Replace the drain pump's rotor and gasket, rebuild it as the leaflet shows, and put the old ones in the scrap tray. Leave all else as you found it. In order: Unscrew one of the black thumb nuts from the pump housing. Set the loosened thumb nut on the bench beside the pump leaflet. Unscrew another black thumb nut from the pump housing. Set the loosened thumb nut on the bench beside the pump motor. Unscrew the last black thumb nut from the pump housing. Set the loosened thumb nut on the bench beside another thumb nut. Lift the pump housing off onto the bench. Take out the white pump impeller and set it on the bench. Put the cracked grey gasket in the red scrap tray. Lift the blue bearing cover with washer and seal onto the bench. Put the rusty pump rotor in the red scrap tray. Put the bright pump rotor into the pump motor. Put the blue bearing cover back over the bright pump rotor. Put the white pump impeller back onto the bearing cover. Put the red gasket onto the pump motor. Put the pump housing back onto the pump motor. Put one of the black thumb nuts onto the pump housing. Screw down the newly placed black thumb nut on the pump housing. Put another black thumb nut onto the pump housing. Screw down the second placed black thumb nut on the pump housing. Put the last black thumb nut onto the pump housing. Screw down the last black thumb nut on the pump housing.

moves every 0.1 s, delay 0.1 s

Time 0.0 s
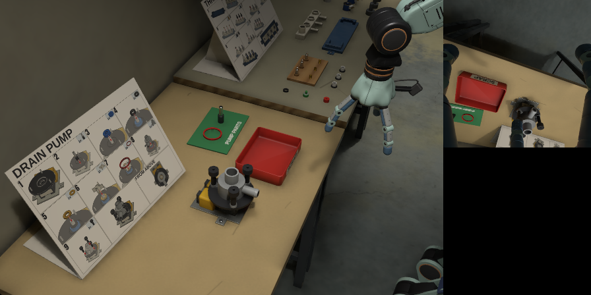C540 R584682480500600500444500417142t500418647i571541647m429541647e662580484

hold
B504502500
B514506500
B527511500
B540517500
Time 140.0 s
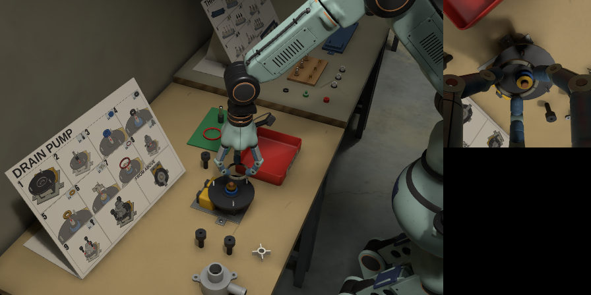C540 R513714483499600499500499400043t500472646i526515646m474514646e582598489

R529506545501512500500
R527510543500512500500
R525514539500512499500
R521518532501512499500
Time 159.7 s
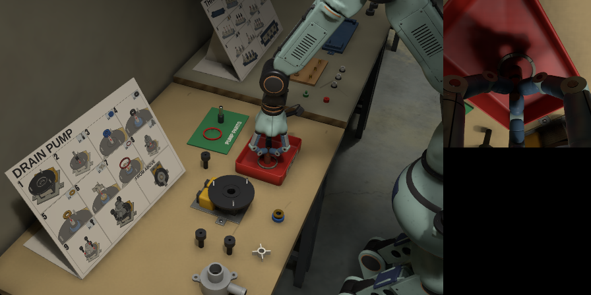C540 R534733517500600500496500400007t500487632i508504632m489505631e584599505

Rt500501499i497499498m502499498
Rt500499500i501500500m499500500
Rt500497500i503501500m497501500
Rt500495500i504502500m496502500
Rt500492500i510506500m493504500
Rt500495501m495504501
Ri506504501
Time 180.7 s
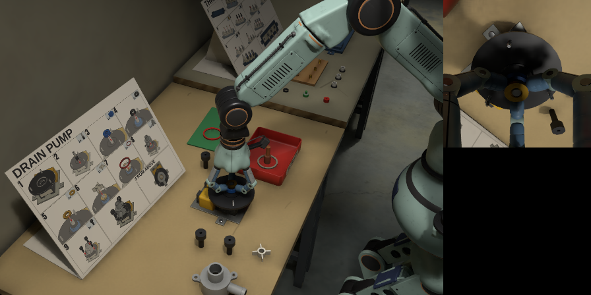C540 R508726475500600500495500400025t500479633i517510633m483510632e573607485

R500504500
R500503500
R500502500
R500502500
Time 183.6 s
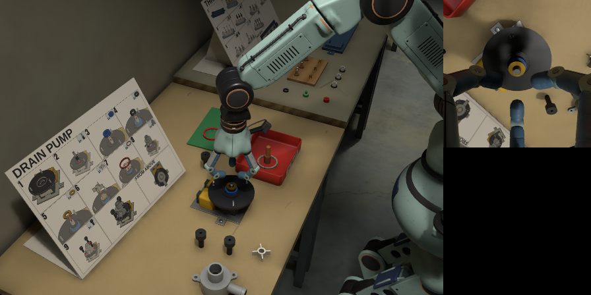C540 R508713475500600500495500400036t500474633i522513633m478513633e578601485

R500492500
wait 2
Ri501500500
Rt500494506i506503506m494504506
Rt500479513i521512514m479512514
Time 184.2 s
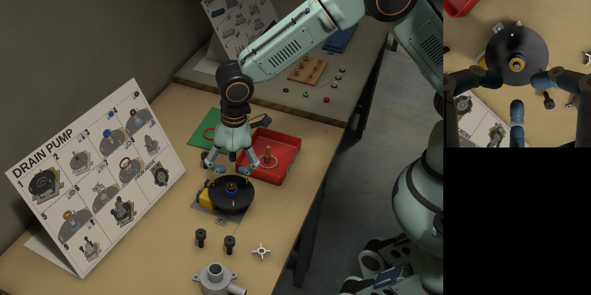C540 R508710475500600500495500400036t500474633i522513633m478513633e580600485

Rt500462515i533519515m467519515
Rt500453508i538522509m462522509
Rt500465501i531518501m469518501
hold
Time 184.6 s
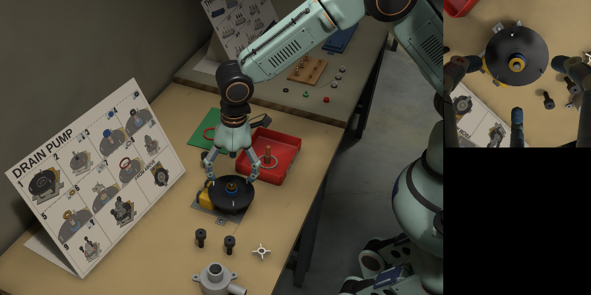C540 R508710475500600500495500400108t500437649i553531649m447531649e580600485

Rt500494498
Ri502501499
R500498500t500505500i495497499m505497499
R501493498t500516500i490494500m510494500
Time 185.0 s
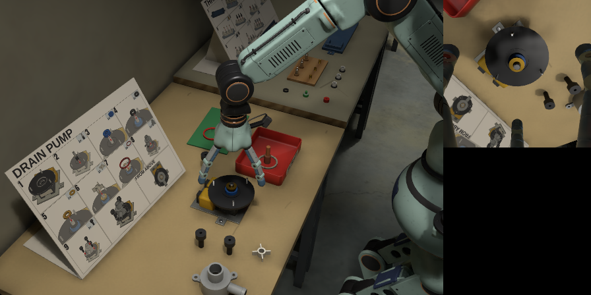C540 R508710475500600500495500400142t500419647i571541647m429541647e580600485

R502488495499499500500t500513500
R506488486500498500500t500509499i491495499m509495499
R511490476500498500500t500504499i491495499m509495499
R517495464500498500500t500504500i491495500m509495500
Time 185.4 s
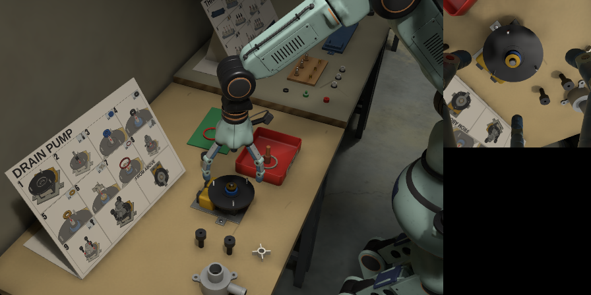C540 R509706472500600500497500400121t500433647i560535647m440535647e582598485

R521501456500497500500t500505500i490494500m510494500
R520506456500497500500t500506500i489494500m511494500
R519510459500497500500t500507500i490494500m510494500
R517515464499497500500t500508500i490494500m510494500
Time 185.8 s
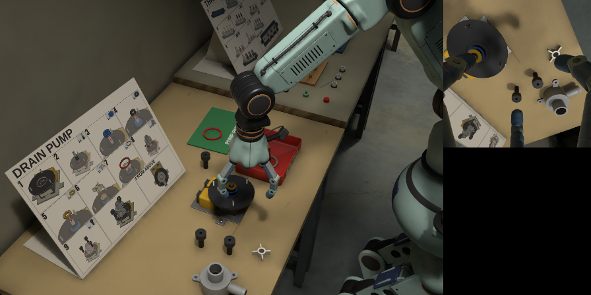C540 R517706455500600501501501400099t500439646i548528647m452528647e586595478

R514520468499497500500t500508500i490494500m510494500
R511525474499497500500t500508500i490495500m509495500
R509530479499497500500t500508500i495498500m504498500
R507534485500497500500t500511500i496498500m504498500
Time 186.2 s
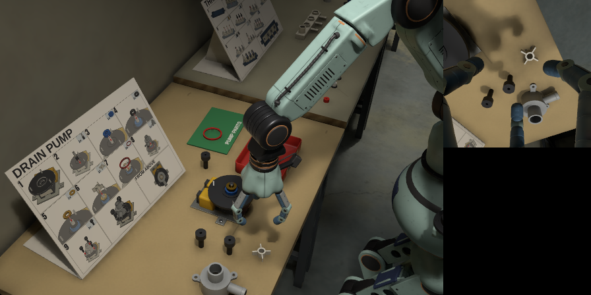C540 R523714441499600500505500400075t500449646i537521647m463521647e585597471

R505535490500497500500t500504500i499499500m501499500
R503530494t500503500i493496499m507496499
R501522498499499500500t500504500i499499500m501499500
R500511500t500505500
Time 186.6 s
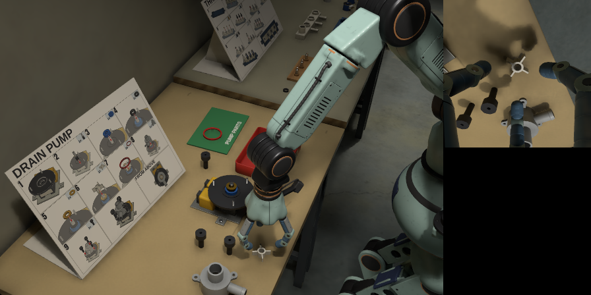C540 R526729436500600500509500400062t500456647i531518646m468518646e578605466

R500503500t500505500
hold
hold
R500506502500501500500
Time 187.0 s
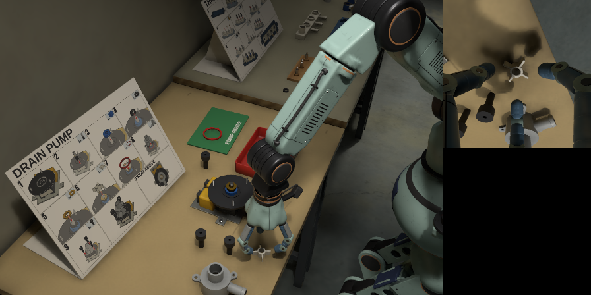C540 R526731436500600500509500400060t500462647i532519647m467519647e578605466

R500512503500502500500
R499516503500503500500
R500516502
R500514500
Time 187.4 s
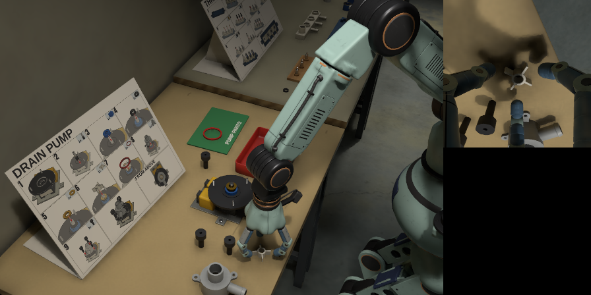C540 R525737437500600500506500400059t500462647i532519647m467519647e575608465

R500510500
R500505500
hold
hold
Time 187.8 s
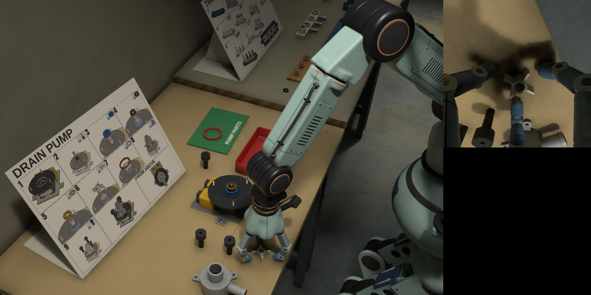C540 R525740437500600500506500400059t500462647i532519647m467519647e574610464

Rt500505500i495497500m504498500
hold
Rt500505500m504498500
Rt500505500i495497500m504498500
Rt500505500i495497500m504498500
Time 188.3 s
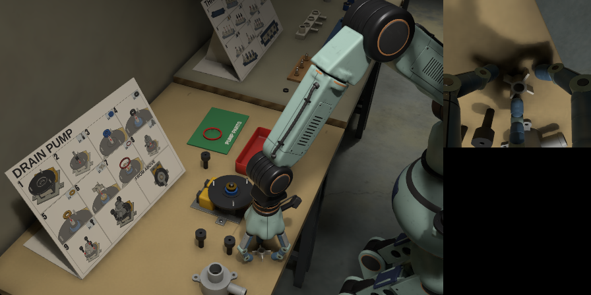C540 R525740437500600500506500400050t500467647i528516647m471517647e574610464

Rt500505500m504498500
Rt500505500i495497500m504497500
Rt500505500i495497500m504497500
Rt500505500m504497500
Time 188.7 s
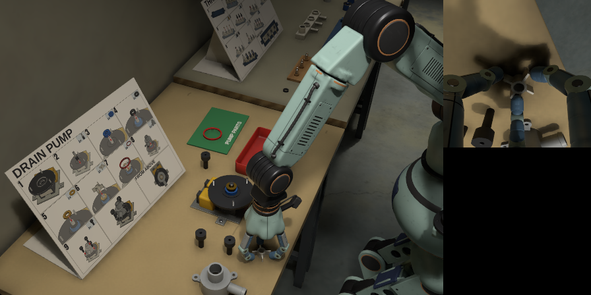C540 R525740437500600500506500400039t500473647i523513647m475514647e574610464

Rt500502500i495497500m504498500
Rt500502499i498498499m502499499
Rt500505498i494496497m506496497
Rt500509496i492494495m508494496
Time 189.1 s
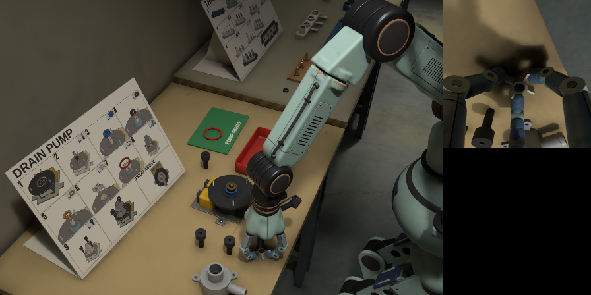C540 R525740437500600500506500400032t500475647i519511647m479513647e574610464

Rt500510496i491494495m508494496
Ri492494496m508495497
Rt500504499i496497499m504497499
Rt500501500i500500501m502498500
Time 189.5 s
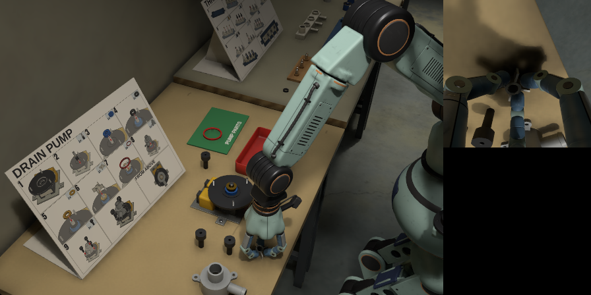C540 R525740437500600500506500400016t500482644i511506642m485510644e574610464

Rt500502500m502497499
Rt500503499i499500500
Rt500504499m503496499
Ri498499500
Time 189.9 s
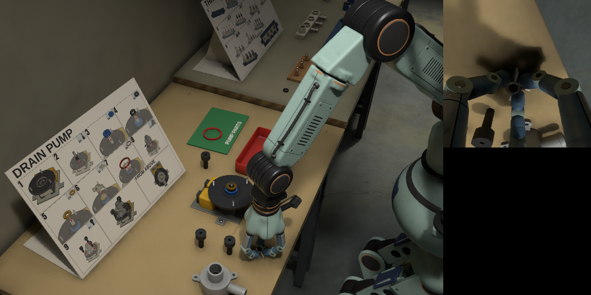C540 R525740437500600500506500400016t500481645i510506643m485510644e574610464

R500499500t500504499
R500492500t500505499m505495498
R499482501i497498499m505495497
R498472504t500506498m506494497
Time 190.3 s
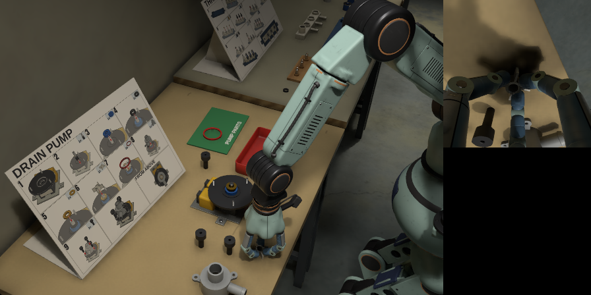C540 R525739437500600500506500400015t500482645i510506644m485510645e574609465

R497465508t500507498
R495465513t500507497i497498498
R492468517t500505498i498499499m505495497
R489473522i499499500m504495498
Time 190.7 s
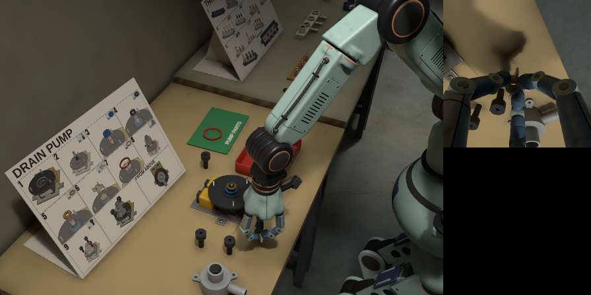C540 R524725440499600499506499400014t500483646i509505644m486510645e580602469

R487478528
R484483533
R482487538
R480492543
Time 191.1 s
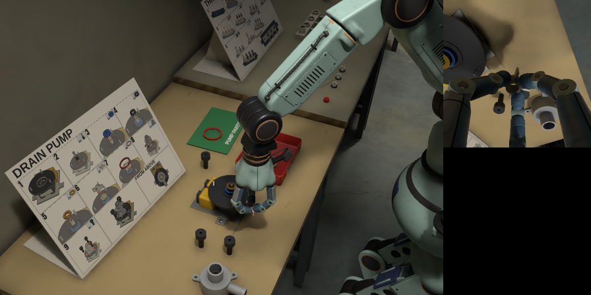C540 R518715452500600499506499400015t500483646i509506644m485510645e583598476

R478497545501500500500
R481503539i498499499m505494497
R486508530i497499498
R492511518t500506497i497498498m506493496
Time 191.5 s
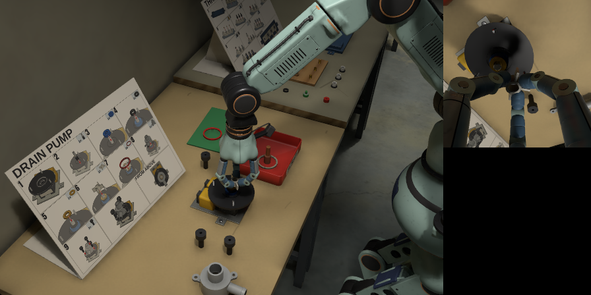C540 R510713470500600499506499400015t500483646i509506644m485510645e580600483

R496511509
R498508503
Ri498499499
hold
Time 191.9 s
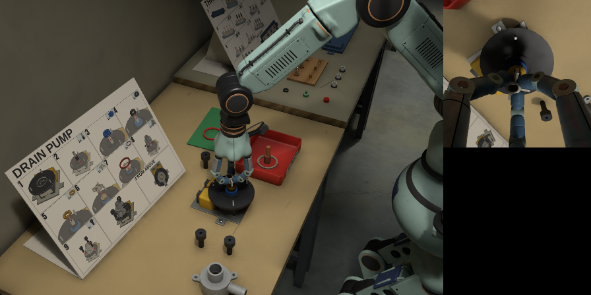C540 R507718475500600500506500400014t500483646i509505644m485509645e577603485

hold
R501500499
R502500499
R503500499
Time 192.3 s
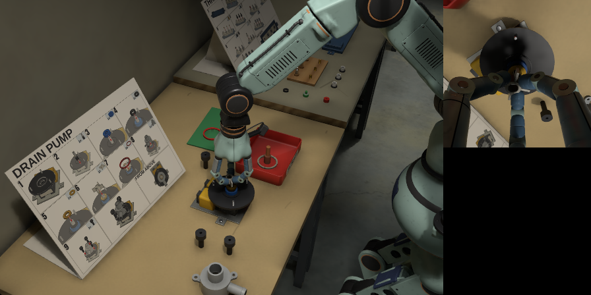C540 R508718475500600500506500400014t500483646i509506644m485509645e577603485

R504500499
R503502499
R501504500
R500505500
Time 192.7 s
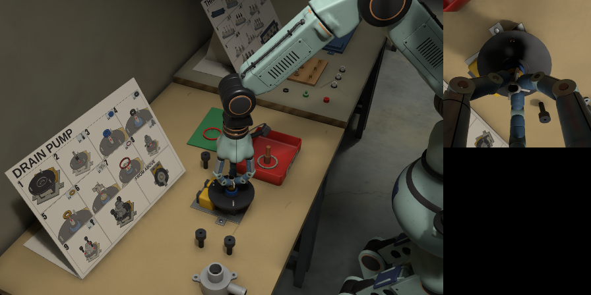C540 R509718475500600500506500400014t500483646i509506644m485509645e577602485

R500504500
R500503500
R500503500
R500503500
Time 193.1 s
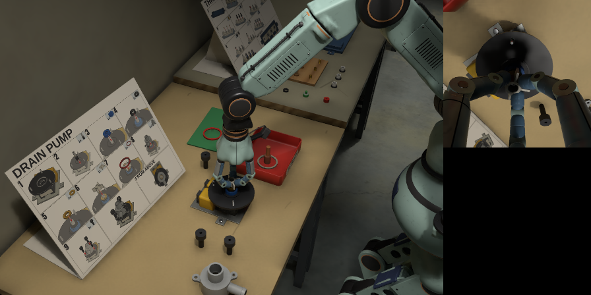C540 R509720475500600500506500400014t500483646i509506644m485509645e577603485

R500503500
R500503500
R500504500
R500504500
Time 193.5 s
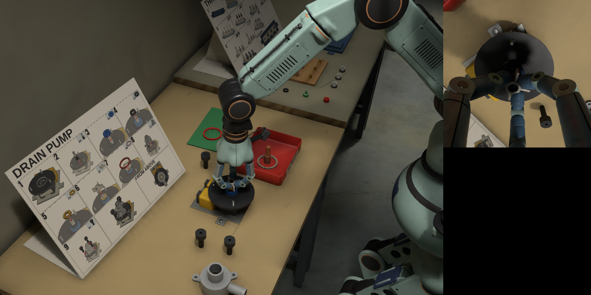C540 R509721475500600500506500400014t500483646i509506644m485509645e576604485

R500500500t500507497i497498499m507493496
Rt500508497i497498498m507492496
R500500500
hold
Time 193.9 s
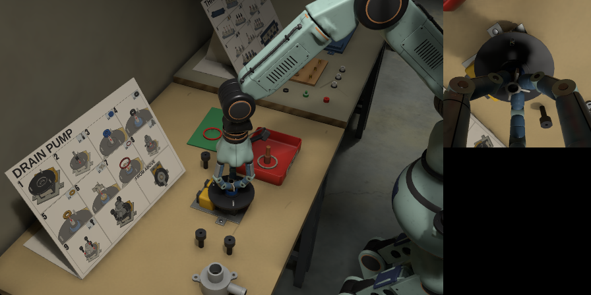C540 R509721475500600500506500400014t500483646i509505644m486509645e576604485

hold
hold
R500500500500502500500t500506497i498499499m506494497
R500500500500503500500t500502499i499499500m502497499
R500500500500503500500t500499500i501500500m499500500
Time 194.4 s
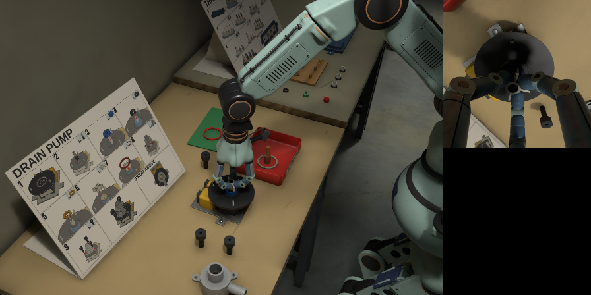C540 R509721475500600500505500400014t500483646i509505643m486509645e576604485

R500500500500503500500t500497500i503501500m497501500
R500500500500504500500t500495500i504503500m496502500
R500499500500504500500t500484500i517510502m485508501
R500492500t500477500i525514502m479512501
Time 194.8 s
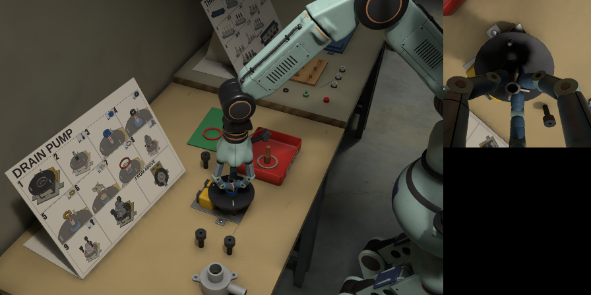C540 R509721475500600500500500400020t500479646i511506644m483510645e576604485

R500484501t500482500i522512502m483509501
R499482505i514508501
R498485512
R494489526500499499500
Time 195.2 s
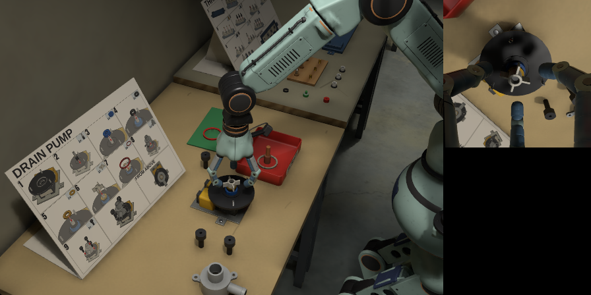C540 R509715476500600500498500400067t500458646i535520646m464521646e579601486

R491492540
R490496551500499500500
R489499555500498500500i501500500
R488501557
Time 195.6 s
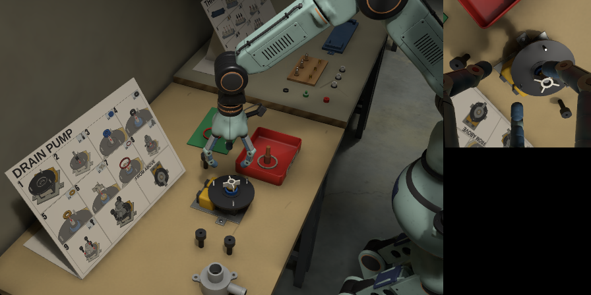C540 R505712491500600500499500400069t500457646i536521646m464521646e578602492

R488503557501499500500
R488505558501499501500
R489508556501498500500
R489511553
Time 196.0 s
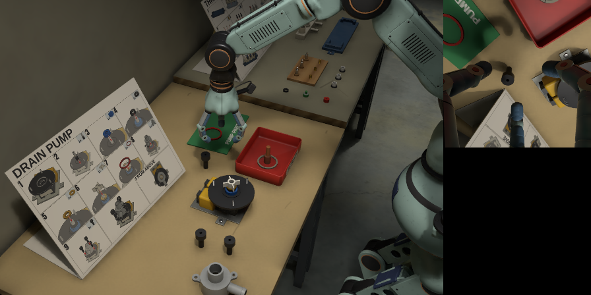C540 R500713516500600500501500400069t500457646i537521646m464521646e575607503

R489514550500499500500
R491517543500498501500
R493519536
R494523528501499501500
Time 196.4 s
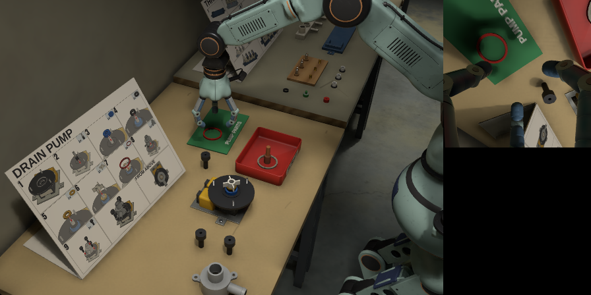C540 R496719538501600499504499400069t500457646i537521646m463521646e570618513

R496525520
R497524512501499500500
R499520505
R500511502
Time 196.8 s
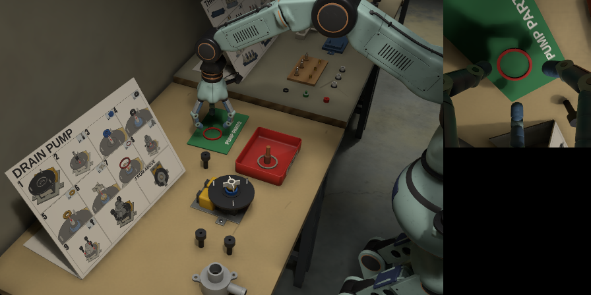C540 R494729547500600500506500400069t500457646i537521646m463521646e566627518

hold
R500500500
hold
hold
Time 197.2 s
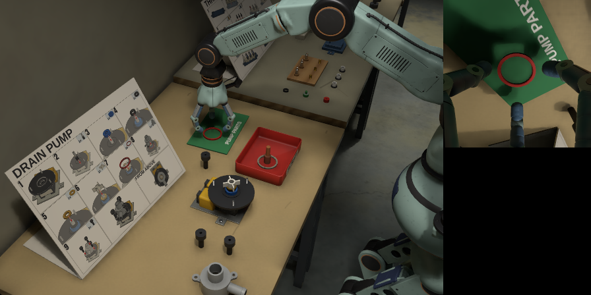C540 R494732548500600500506500400069t500457646i537521646m463521646e565628519

R499502500
R499504500
R500505500
R500505500
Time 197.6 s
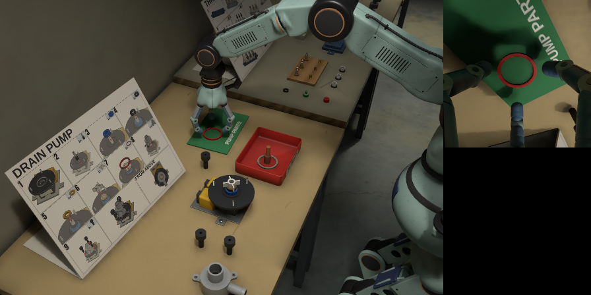C540 R494734548500600500506500400069t500457646i537521646m463521646e565629519

R500505500
R500505500
R500505500
R500504500
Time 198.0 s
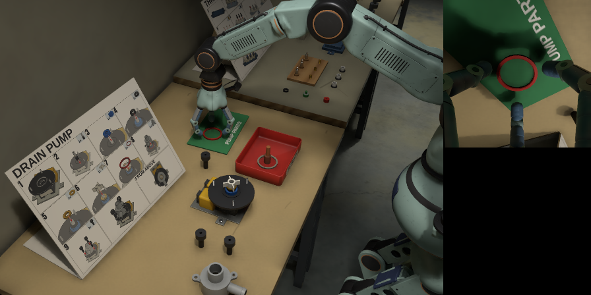C540 R494735548500600500506500400069t500457646i537521646m463521646e564630519

R500504500
R500504500
R500504500
R500504501
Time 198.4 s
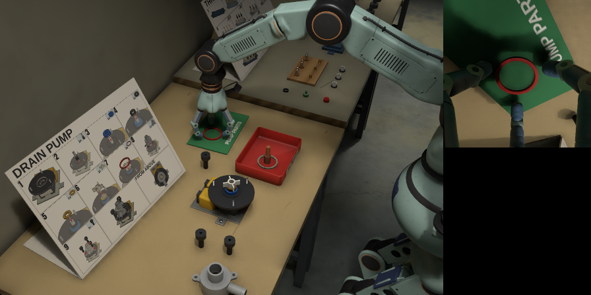C540 R494737548500600500506500400069t500457646i537521646m463521646e564631519

R500504500
R500503500
R500503500
R500503500
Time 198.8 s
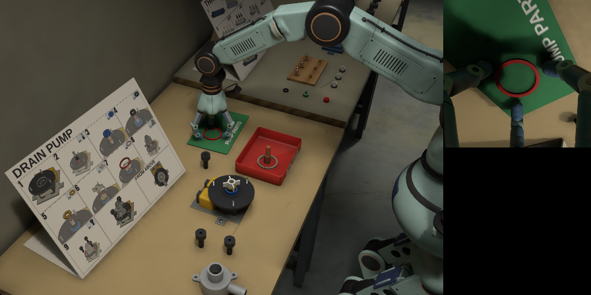C540 R494739548500600500506500400069t500457646i537521646m463521646e564632519

R500503500
R500500500
Ri500501500m499501500
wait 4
Rt500504500i496497500m504498500
hold
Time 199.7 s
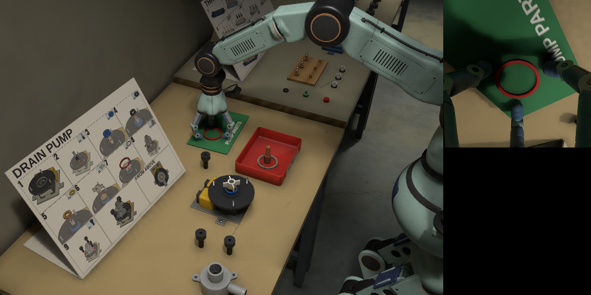C540 R494739548500600500506500400070t500457646i537522646m463521646e563633519

Rt500504500
Rt500504500i496498500m504497500
Rt500504500i496498500m504497500
Rt500504500i496498500
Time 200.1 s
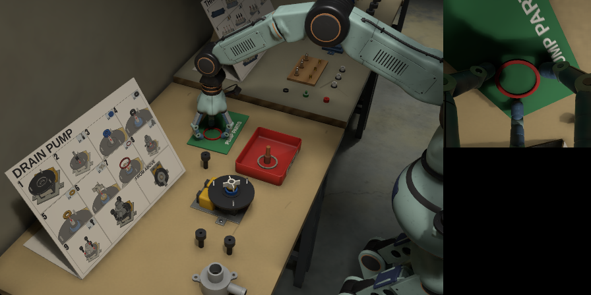C540 R494739548500600500506500400061t500462646i533519646m467520646e563633519

Rt500504500i496498500m504498500
Rt500504500i496498500m504498500
Rt500499500i501500500m504498500
Rt500501500i498499500m501499500
Rt500505499i493496498m506497498
Rt500507499i492495498
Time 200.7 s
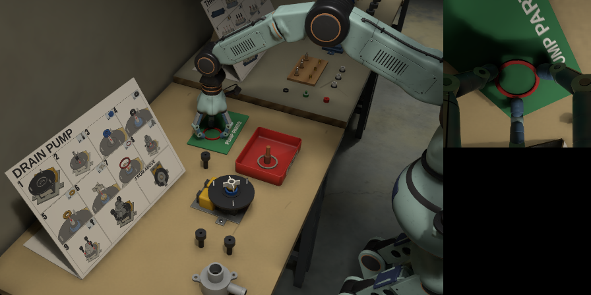C540 R494739548500600500506500400053t500465646i530518647m471517647e563633519

Ri492495498m507496498
hold
Rt500505499i492495498m507496499
Rt500505499i492495498m508496498
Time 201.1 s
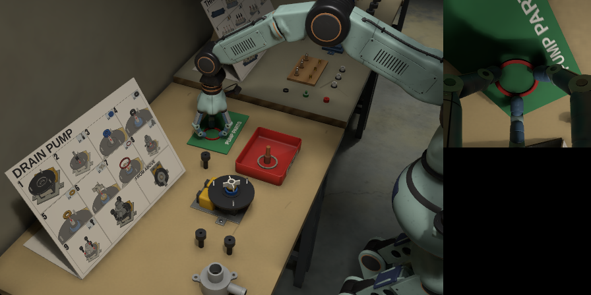C540 R494738548500600500506500400043t500471646i526515646m474514646e564632519

Rt500506498i491495497m509495497
Rt500506498i490494497m510495497
Rt500507498i488494496m511494496
R500502500i488493496
R500494500
R500484499
R501474496
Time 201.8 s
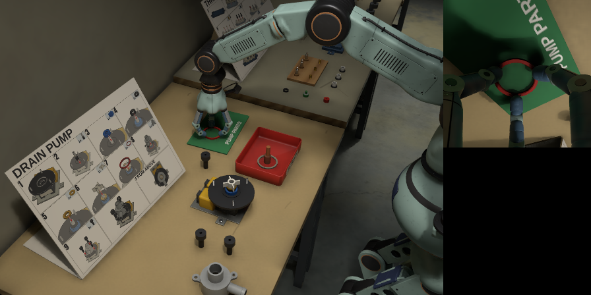C540 R494737548500600500506500400043t500471646i526514646m474514646e564632519

R502469491
R503468484500501500500
R504471478
R505474472500501500500
